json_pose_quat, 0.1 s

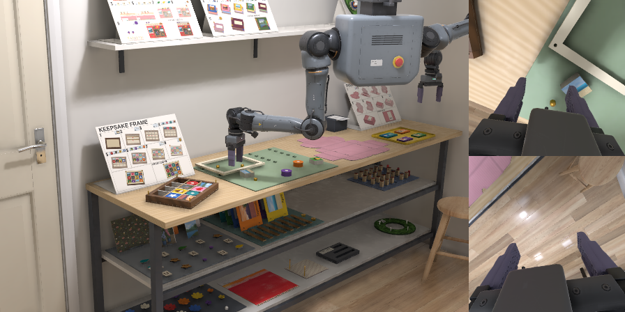R 389 -533 304, 0 0 -100, 0 -100 0, 94. L 280 499 92, -1 0 -100, 73 -68 -1, 65. Base. Camera -2294 1259 908, 92 -27 -28, -28 -96 1
{"right": {"position": [0.389, -0.533, 0.304], "rotation": [0.001, 1.000, 0.000, 0.000], "gripper": 0.094}, "left": {"position": [0.280, 0.499, 0.092], "rotation": [0.002, -0.917, -0.399, 0.002], "gripper": 0.065}, "base": [0.000, 0.000, 0.000]}

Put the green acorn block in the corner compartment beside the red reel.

{"right": {"rotation": [0.000, 1.000, 0.000, 0.000]}, "left": {"position": [0.300, 0.437, 0.091], "rotation": [-0.004, -0.935, -0.354, 0.001]}}
